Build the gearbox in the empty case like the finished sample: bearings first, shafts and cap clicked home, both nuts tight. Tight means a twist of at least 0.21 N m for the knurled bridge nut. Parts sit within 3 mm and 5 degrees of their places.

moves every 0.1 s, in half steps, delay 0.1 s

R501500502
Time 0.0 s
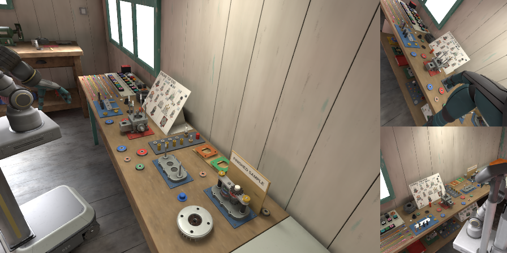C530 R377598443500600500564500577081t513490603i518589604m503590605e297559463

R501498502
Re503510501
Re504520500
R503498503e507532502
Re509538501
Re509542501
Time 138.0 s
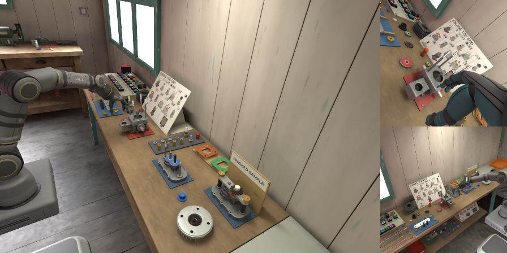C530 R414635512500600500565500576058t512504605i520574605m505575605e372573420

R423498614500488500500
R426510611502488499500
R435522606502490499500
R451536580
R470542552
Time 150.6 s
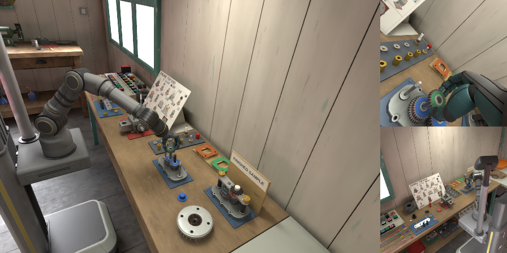C530 R491651456502600499586499551033t514516605i520562605m505561605e398578459

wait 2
R500500500
R501502497501500502500
R501508497
R501514497
R500530500
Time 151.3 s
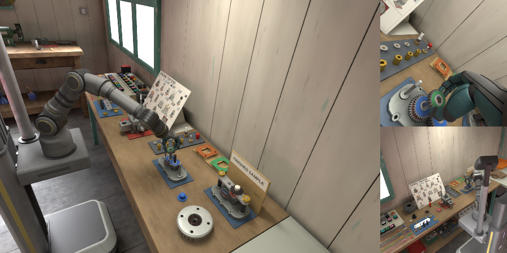C530 R491652455501600500586499551033t514516605i520562605m505561605e398579459

R501542502
R500548500
R500544500t500512498
R500530500
hold
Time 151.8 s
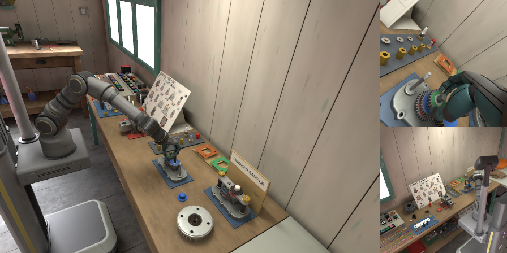C530 R491661455501600500586499551033t514516605i520562605m505561605e401581458

hold
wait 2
Rt500506499i500497499m500497499
R500496500t501500500i500500501m500499500
R500492500t500499500i500501500m500501500
R500486500t500499500i500502500m500502500
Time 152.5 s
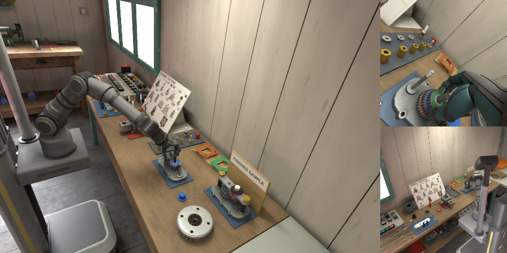C530 R491661455501600500586499551035t514515605i520563606m505562605e401581458

R500476500t500498500m500502500
R500466500t499495500i500505500m500505500
R500454500t499491500i500510500m500510500
R499444503t499487500i500514500m500515500
R491430510501502502500
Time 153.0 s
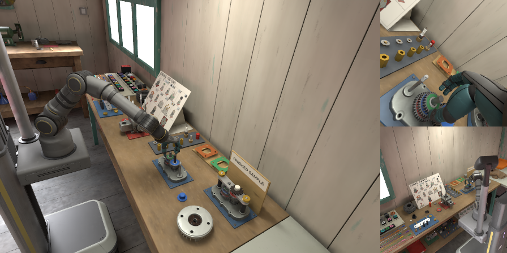C530 R491655455501600500586499551049t513508605i520570606m505569605e399579459

R481418524
R462414548500504500500
R445418570500506500500
R428428593500506500500
R414438607501506502500
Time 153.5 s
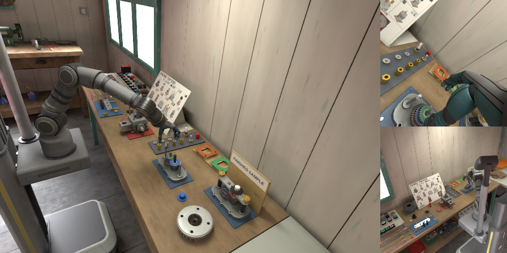C530 R486640462501600500587499550066t513500605i520579606m506579605e390573462

R407448616501506502500
R404452619501506502500
R404454621500506500500
R404456621500506500500
R403456624501506502500
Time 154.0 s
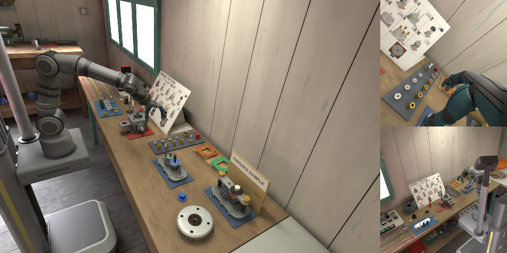C530 R464627489501600500589499545066t513500605i520579606m506579605e364565463

R404456621501506502500
R404456621501508502500
R404456621
R404454621501508502500
R404454621501508502500
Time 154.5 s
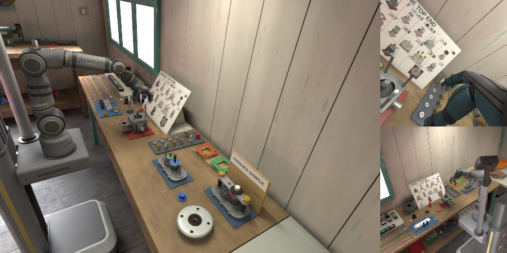C530 R444618516501600499591500541066t513500605i520579606m506579605e354564461

R404456621501508502500
R404460621503506501500
R406482620502506499500
R409510615500506500500
R422560600501508502500
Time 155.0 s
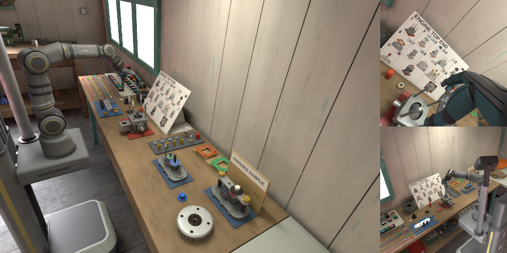C530 R425610540501600500593499537066t513500605i520579606m506579605e356564464

R438600579501508502500
R458634554
R471650536500506500500
R481658524503506501500
R487658516503506501500
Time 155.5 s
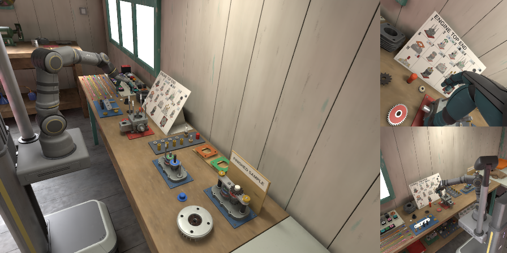C530 R413631556501600499595500532066t513500605i520579606m506579605e363566473

R493652509503506501500
R495642504
R498614501
R500584500
R500546500
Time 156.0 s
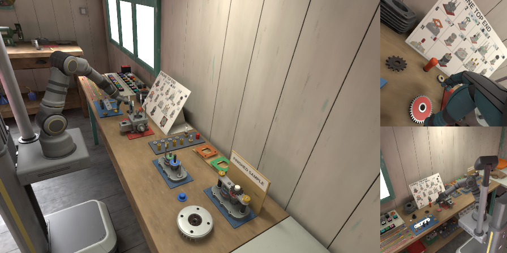C530 R410664559500600500596500528066t513500605i520579606m506579605e373571487

R502520499
R501504497500500500500
hold
hold
hold
hold
